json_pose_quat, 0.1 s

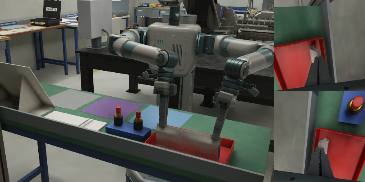R 780 130 117, 36 7 -93, -93 13 -35, 3. L 808 336 116, 32 -17 -93, 93 -13 34, 2. Base. Camera 1837 370 645, -89 -30 -34, -32 95 1
{"right": {"position": [0.780, 0.130, 0.117], "rotation": [0.160, -0.651, 0.736, -0.093], "gripper": 0.003}, "left": {"position": [0.808, 0.336, 0.116], "rotation": [0.170, 0.749, 0.636, 0.070], "gripper": 0.002}, "base": [0.000, 0.000, 0.000]}

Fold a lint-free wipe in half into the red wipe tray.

{"right": {"position": [0.761, 0.132, 0.103], "rotation": [0.158, -0.652, 0.736, -0.092]}, "left": {"position": [0.790, 0.338, 0.102], "gripper": 0.003}}
